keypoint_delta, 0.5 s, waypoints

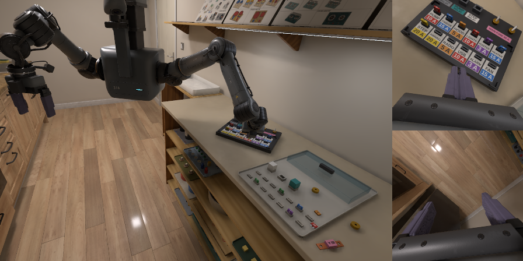R -536 292 635, 0 100 0, 99 0 -13, 94. L 294 483 875, 11 77 63, 98 0 -18, 4. Base. Camera 572, 2 47 88, 100 -5 0

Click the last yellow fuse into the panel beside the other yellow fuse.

R500500500500500500500500500 L519505586402500501414500475 B500500500
